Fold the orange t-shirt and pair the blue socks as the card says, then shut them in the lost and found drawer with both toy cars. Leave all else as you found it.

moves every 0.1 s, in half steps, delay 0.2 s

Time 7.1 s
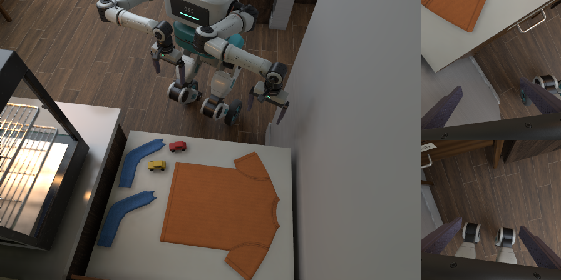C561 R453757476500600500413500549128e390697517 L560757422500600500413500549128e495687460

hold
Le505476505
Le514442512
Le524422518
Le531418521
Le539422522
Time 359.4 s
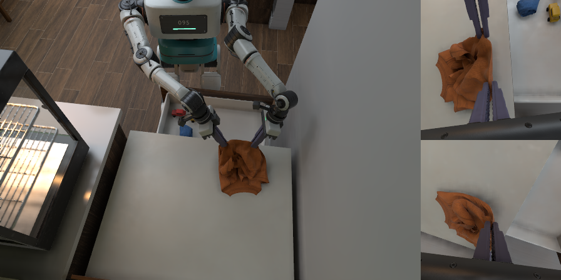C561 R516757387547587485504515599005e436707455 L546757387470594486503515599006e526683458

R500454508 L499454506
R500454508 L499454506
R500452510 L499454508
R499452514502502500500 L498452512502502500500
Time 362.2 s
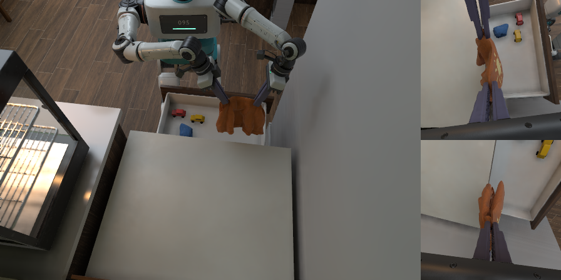C561 R516723415548587488507510599005e420693452 L545722412470595492507511599006e515658474

hold
hold
hold
hold
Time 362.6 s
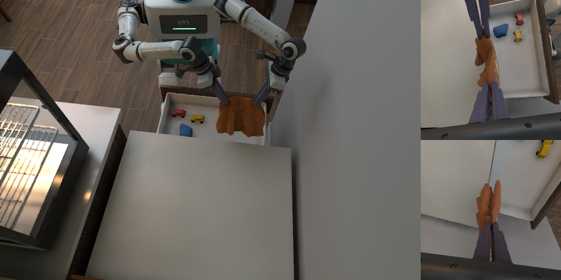C561 R516723415548587488507510599005e420693452 L545722412470595492507511599006e515658474

hold
hold
hold
hold
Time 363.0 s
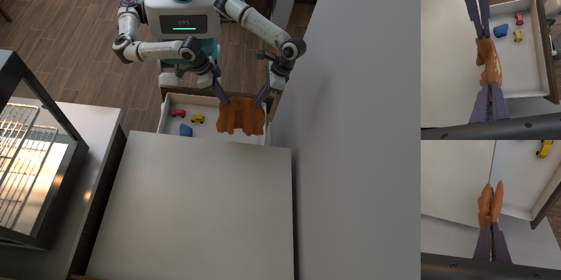C561 R516723415548587488507510599005e420693452 L545723412470595492507511599006e515658474

hold
hold
hold
hold
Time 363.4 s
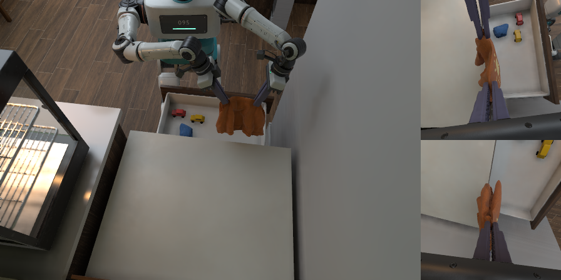C561 R516723415548587488507510599005e420693452 L545722412470595492507511599006e515658474

hold
hold
hold
hold
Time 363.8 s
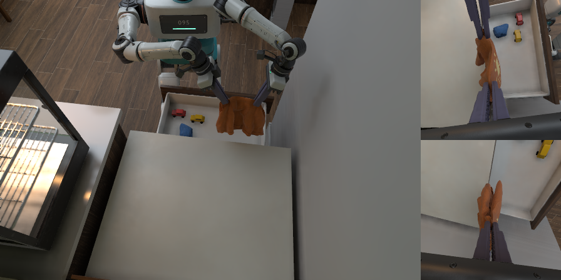C561 R516723415548587488507510599005e420693452 L545722412470595492507511599006e515658474

hold
R502506513 L502506513e500490508
R503512525 L505512525502500498500e501480516
R505518538502502500500 L507516538502502498500e502474523
R508522546 L508522546502502500500e499474526
